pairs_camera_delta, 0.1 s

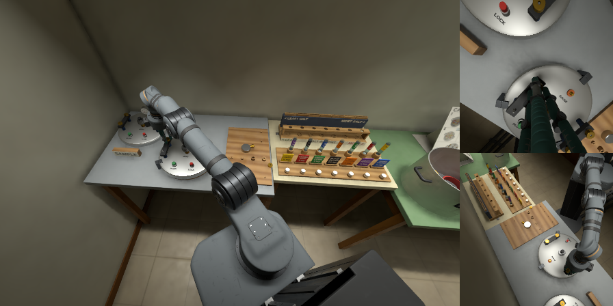R -351 -80 995, -10 51 86, 12 -85 52, 25. Base. Head -28 51. Camera 834, 0 -63 -78

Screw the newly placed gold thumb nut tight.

position x=+0 y=+0 z=+1 rotation rx=-3.5 ry=+14.5 rz=+25.6 grip=-10 | base forward=+0 left=+0 turn_left=+0.0
